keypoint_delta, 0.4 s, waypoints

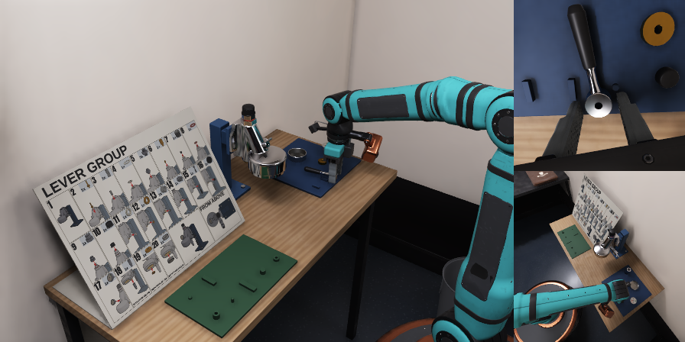R 229 885 1333, 0 100 0, 44 0 90, 41. Base. Camera 906, 0 55 84, 100 1 0

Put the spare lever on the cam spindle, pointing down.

R500500500517500537482500465
